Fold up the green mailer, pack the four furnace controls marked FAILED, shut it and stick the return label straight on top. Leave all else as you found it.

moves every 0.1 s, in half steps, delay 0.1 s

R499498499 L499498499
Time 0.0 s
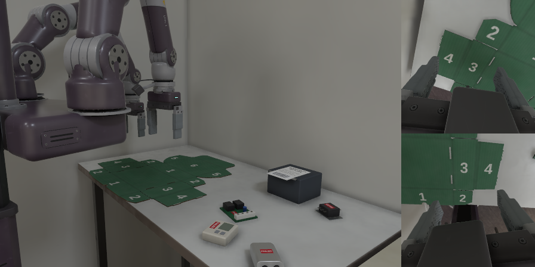C511 R475549484500600500578500438094e462430455 L431565566500600501579500439094e408452530

B498504496
B493515484
B487530469
B482542457
B479549451
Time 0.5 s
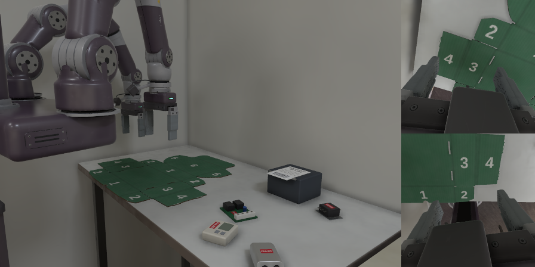C511 R470550481499600500574500433094e456430454 L431565566500600501575500434094e405452532

B478550450
B480546453
B484536463
R507502496 B490523476
hold
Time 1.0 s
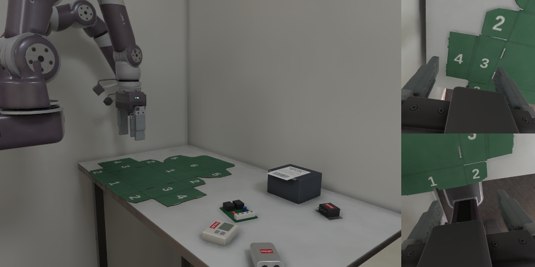C511 R450549478500600500563500422094e433430452 L426565568501600500563500422094e396453537

L506498495
hold
hold
hold
hold
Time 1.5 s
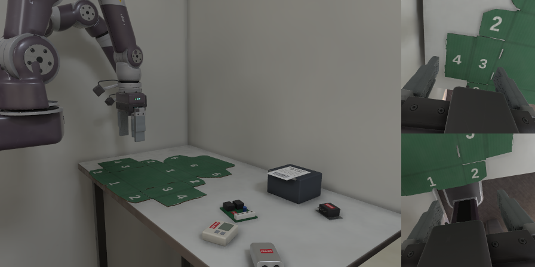C511 R451549477500600500562500421094e431430452 L427565567500600500563500422094e396453538

hold
hold
hold
hold
R515526481506510495471 L486506447503480494473
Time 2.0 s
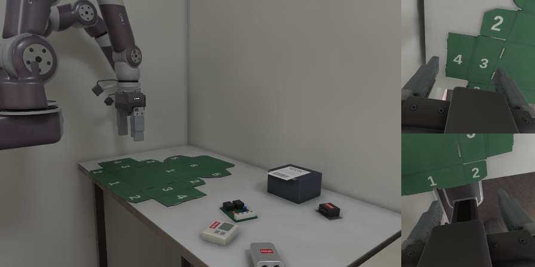C511 R450549477500600500562500421094e431430452 L427565567500600500563500422094e396453538

R529552461512520492460 L473514399509466489460
R537564452514524489460 L468516376510482488463
R538564450513524488460 L470516375507510487460
R540568452512524486472 L468520376507526487500
R538576456512520486487 L468526382507530487486
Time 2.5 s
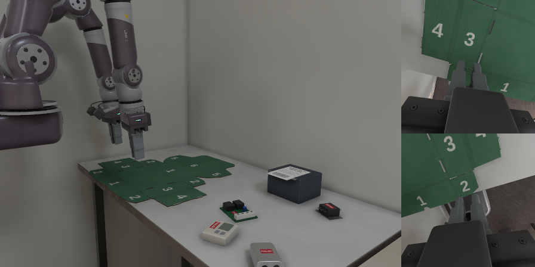C511 R458564468509599509547504412008e441437453 L420569541510599507568498427014e396447526

R528590465506496486500 L476552402505528490500e545536460
R515596478500470489500 L485576426502520493500
R506584489497464491500 L490582460503500497500
R500560497496470493500 L493570490506484500500
R496530498 L494542500506484500500
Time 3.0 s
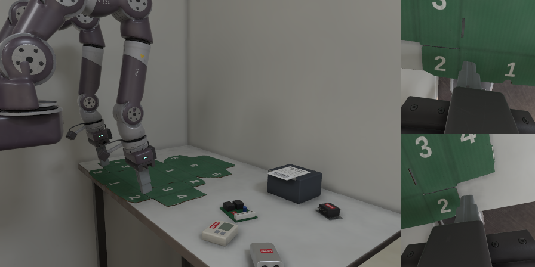C511 R464587461516598513559502419000e457459456 L416586522517598511559499419000e406458516

R496508498499494499500
hold
hold
hold
hold
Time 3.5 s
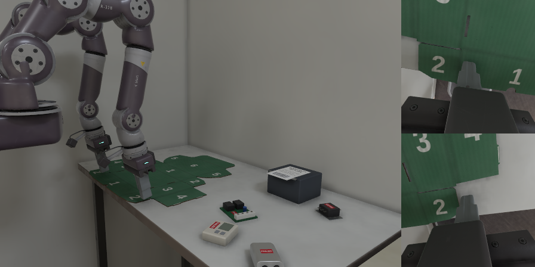C511 R464589461516598513563500422000e458464458 L415589522516598514563500422000e410464515

R497506500 L499508499
R494514500 L499516499
R494516500 L499516499499502501500
R496512501 L500512500
R494510503 L500510500
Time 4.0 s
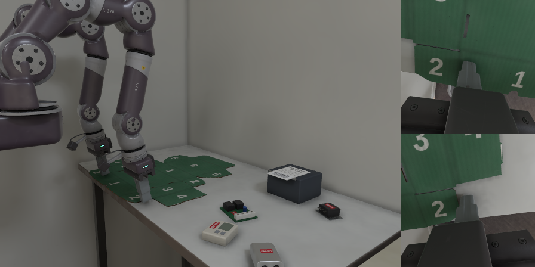C511 R463592462516598513563500422000e459467459 L416593522516598513562500422000e411467516

R491508505 L499510499
R491506508 L499512499
R491500511 L499516499
R494496508
R496492504
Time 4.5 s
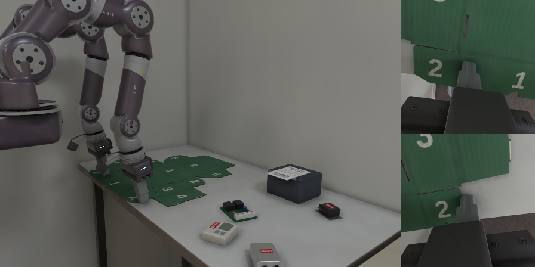C511 R462594463516598513563500422000e458469461 L416593522516598513562500422000e411468516

R496480504
R496470507
R493464510
R488462514
R485460519
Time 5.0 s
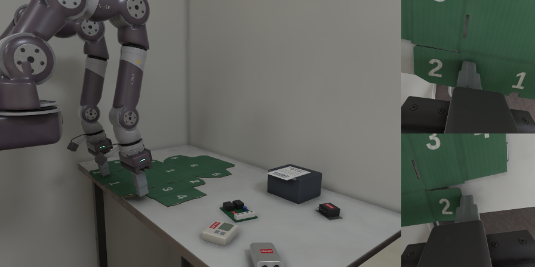C511 R461587464516598513563500422000e455463461 L416593522515598513562501422000e411468516

R481462523
R477468528
R474474533
R465488541
R460502548
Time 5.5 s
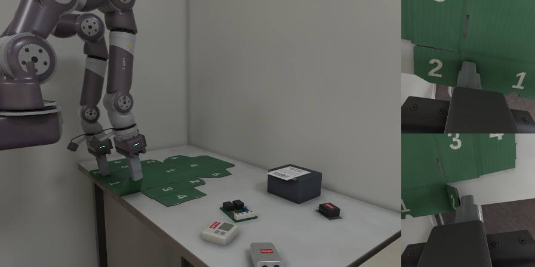C511 R455579471516598513563499422000e446453463 L416593522516598513562501422000e411468516

R462512550
R462524547
R466534540
R471540533
R481538523
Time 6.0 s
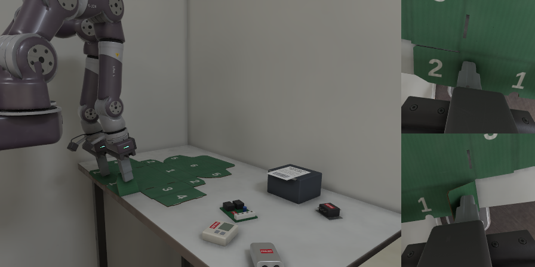C511 R445585484516598513563500422000e435458475 L416593522516598513562500422000e411468516

R490534512
R496524504
R497516503
R499512501500500500500
R500512500
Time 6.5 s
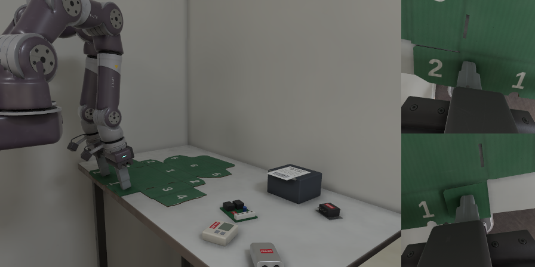C511 R443592486516598513563500422000e433466480 L416593522516598513562500422000e411468516

R500512500
L499516499499500499500
hold
hold
L497500500
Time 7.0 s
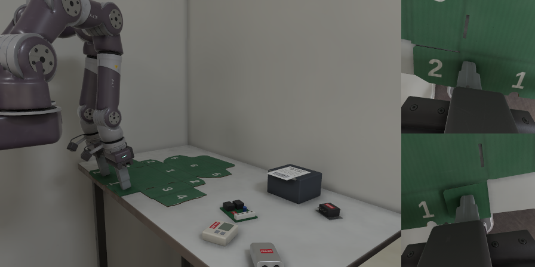C511 R443592486516598513563500422000e433466480 L416593522516598513562500422000e411468516

L493486507
L471480533
L450484561
L440494573
L441500572
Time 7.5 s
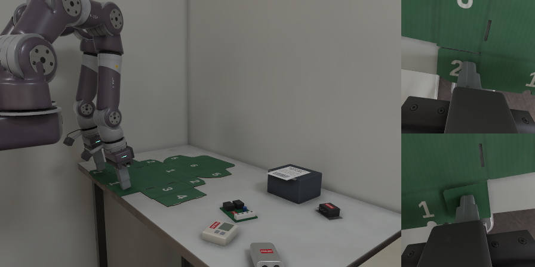C511 R443592486516598513563500422000e433466480 L408590531517598512562499422000e405465524

L452506559
L463510543
L481512523
L497512506
L504512496
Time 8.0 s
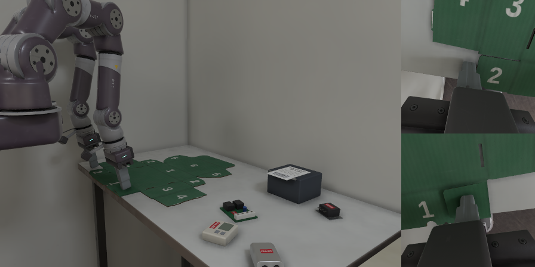C511 R443592486516598513563500422000e433466480 L399592543517598512562499422000e394467540

L504510493
L506506489
L507502487
L507500490
L506496495
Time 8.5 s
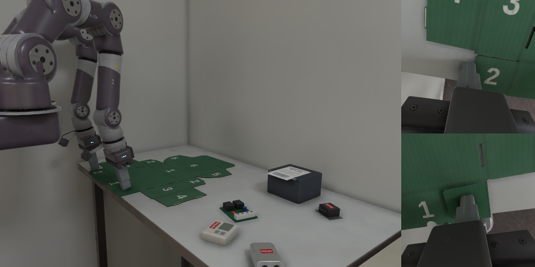C511 R443592486516598513563500422000e433466480 L400594541516598513562500422000e396469539

L507484493
L509470492
L510464488
L513462485
L518462478
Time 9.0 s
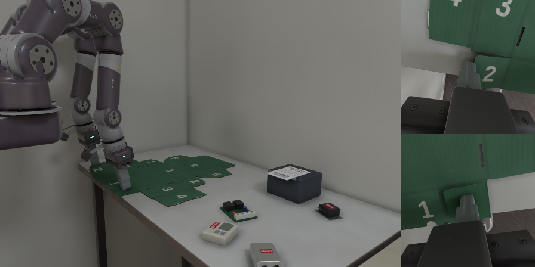C511 R443592486516598512563499422000e433466480 L401587540516598514562501422000e396463536

L522464474
L525470471
L528476465
L537490457
L540502452
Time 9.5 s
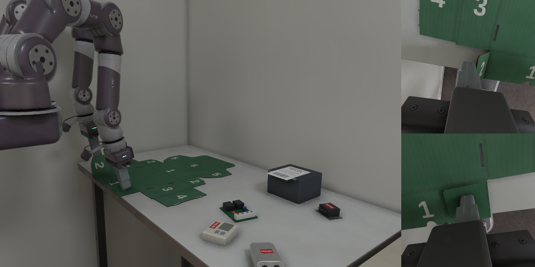C511 R443592486516598513563500422000e433466480 L406579533516598513562500422000e397453527

R500512500 L540514452
L538526453
L534536460
L526542467
L518540478
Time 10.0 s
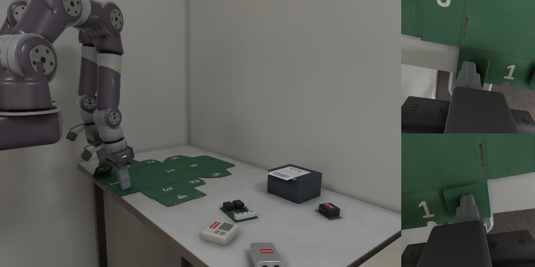C511 R443592486516598513563500422000e433466480 L416585521516598513563500422000e407459514

L509532486
L504522493
L503516497
hold
L501506499500500500500
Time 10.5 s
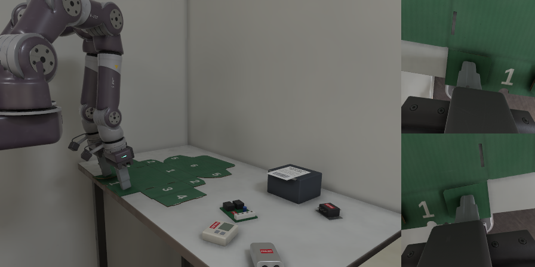C511 R443592486516598513563500422000e433466480 L418592518516598513563500422000e412466511

hold
hold
R497476500504494507500 L501468499494510497500
R496438501508490514500 L501428499489516497500
R497414500 L501406504492510497500
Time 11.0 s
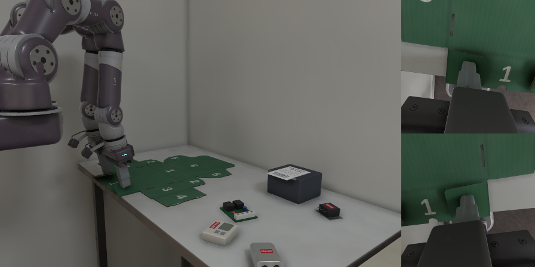C511 R443588487512598515565504424000e434464478 L419587518518598509559497419000e410464512

R504414499 L501412516497500500500
R529444516497506503500 L514454550498486504500
R556478536493510504500 L527496581496476507500
R561502541493510504500 L529516583496478507500
R550510535496508504500e515510505 L524514566497484506500e518516546
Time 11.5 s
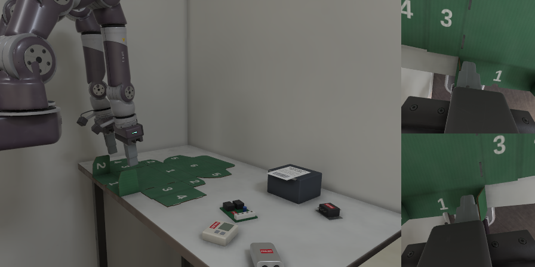C511 R451574491508599514562506422000e436450469 L423575530515599506566495425000e401450518

R540512525497508503500 L518510554498488504500
R539510521497508500500 L515506551500490503500
R536512521496506501500 L516508549498490504500
R536510524496504501500 L514510547497490503500
R535510525497504503500 L516510546497492503500
